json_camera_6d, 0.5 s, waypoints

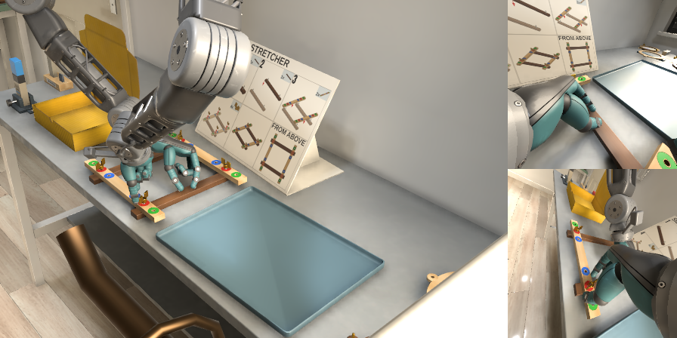R -263 50 1348, 0 86 51, -9 -51 86, 22, tips 15 21 124, 15 72 125, 7 43 74, -10 40 66. L -161 38 1454, 22 97 -11, -94 18 -31, 7, tips 17 -30 125, 16 -61 125, 6 -43 74, -10 -40 66. Base. Camera 1599, 0 -86 -51
{"right": {"position": [-0.263, 0.050, 1.348], "rotation": [-0.996, 0.044, -0.079, -0.090, -0.508, 0.856], "gripper": 0.022, "thumb": [0.015, 0.021, 0.124], "index": [0.015, 0.072, 0.125], "middle": [0.007, 0.043, 0.074], "ring": [-0.010, 0.040, 0.066]}, "left": {"position": [-0.161, 0.038, 1.454], "rotation": [0.277, -0.167, -0.946, -0.936, 0.176, -0.306], "gripper": 0.007, "thumb": [0.017, -0.030, 0.125], "index": [0.016, -0.061, 0.125], "middle": [0.006, -0.043, 0.074], "ring": [-0.010, -0.040, 0.066]}, "base": [0.000, 0.000, 0.000]}

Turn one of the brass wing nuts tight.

{"right": {"position": [-0.264, 0.060, 1.354], "rotation": [-0.996, 0.044, -0.079, -0.090, -0.508, 0.857], "gripper": 0.022, "thumb": [0.015, 0.020, 0.124], "index": [0.015, 0.072, 0.125], "middle": [0.007, 0.043, 0.074], "ring": [-0.010, 0.041, 0.066]}, "left": {"position": [-0.164, 0.046, 1.459], "rotation": [0.281, -0.160, -0.946, -0.936, 0.172, -0.307], "gripper": 0.008, "thumb": [0.012, -0.031, 0.124], "index": [0.015, -0.065, 0.126], "middle": [0.006, -0.043, 0.073], "ring": [-0.010, -0.040, 0.066]}, "base": [0.000, 0.000, 0.000]}
